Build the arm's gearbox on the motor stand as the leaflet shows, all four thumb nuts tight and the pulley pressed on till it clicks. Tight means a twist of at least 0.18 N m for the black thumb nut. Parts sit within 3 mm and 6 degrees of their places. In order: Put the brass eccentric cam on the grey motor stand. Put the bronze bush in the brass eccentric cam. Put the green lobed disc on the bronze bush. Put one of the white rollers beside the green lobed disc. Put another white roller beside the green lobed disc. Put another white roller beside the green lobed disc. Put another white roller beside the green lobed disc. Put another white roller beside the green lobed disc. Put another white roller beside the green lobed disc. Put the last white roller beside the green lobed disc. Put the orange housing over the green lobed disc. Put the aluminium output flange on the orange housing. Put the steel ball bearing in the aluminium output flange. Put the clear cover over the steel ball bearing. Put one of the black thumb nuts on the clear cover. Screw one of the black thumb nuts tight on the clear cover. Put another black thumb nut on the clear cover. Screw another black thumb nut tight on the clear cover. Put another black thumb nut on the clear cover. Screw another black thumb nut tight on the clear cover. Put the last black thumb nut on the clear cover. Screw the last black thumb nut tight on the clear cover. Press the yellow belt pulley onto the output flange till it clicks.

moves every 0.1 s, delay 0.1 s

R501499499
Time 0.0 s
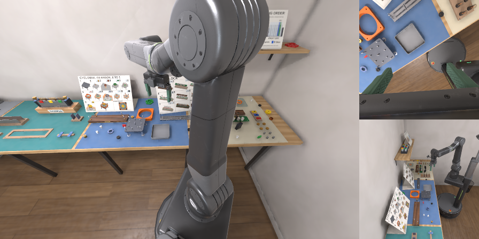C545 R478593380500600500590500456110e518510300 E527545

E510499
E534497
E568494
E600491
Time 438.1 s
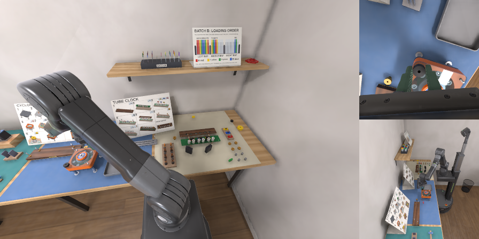C541 R370657355501600500540500408025e427540311 E491541

R501499499500530501500
R501499499500514500500
hold
hold
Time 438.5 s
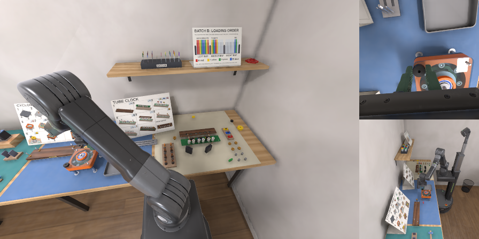C541 R370657355501600500514500401025e427539311 E491541

R501499499500500500514
hold
hold
hold
hold
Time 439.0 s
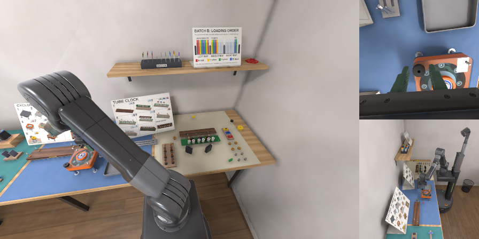C541 R370657355501600500514500401039e427539311 E491541

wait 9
R501499500500493500500
R501499500500481500500
R501499500500472500500
R501499499500470500500
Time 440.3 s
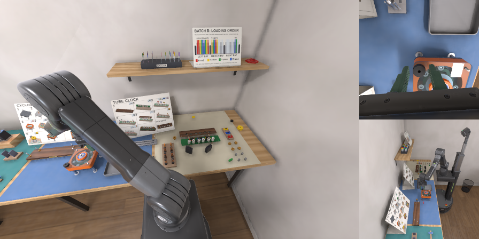C541 R370657355501600500538500408039e427540311 E491541

R501499499500470500500
R501499499500470500500
R501499500500470500500
R501499500500469500500
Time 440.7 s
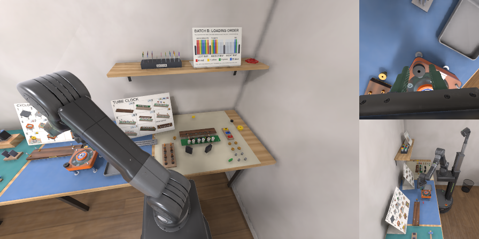C541 R370657355501600501575500434039e427540311 E491541

R501499500500469501500
R501499499500470501500
R501499499500470500500
R501500499500470500500
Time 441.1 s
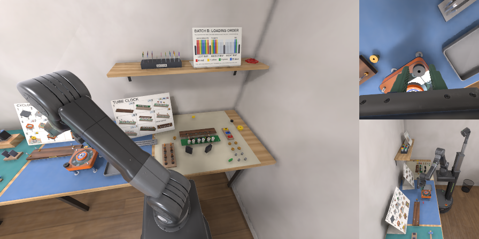C541 R370656355500600501597500475039e427539311 E491541

R501500500500470500500
R501499500500470500500
R501499499500470500500
R501499499500470500500
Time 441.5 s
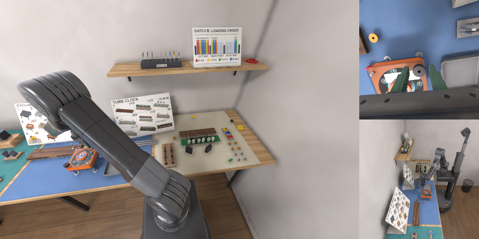C541 R370657355500600500598500521039e427539311 E491541

R501499500501470500500
R501499500501469500500
R501499499500469500500
R501499499500470500500
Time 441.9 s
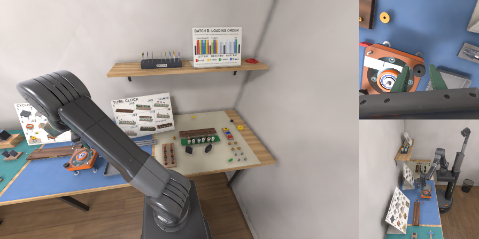C541 R370657355499600501577500563039e427539311 E491541

R501499500500470500500
R502499500500470500500
R502500500500470500500
R501500499500470500500
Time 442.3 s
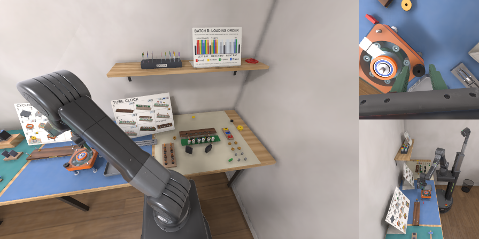C541 R370657356499600500541500591039e428539311 E491541

R501499499500470500500
R501499499500470500500
R501499499500470500500
R501499499500476500500
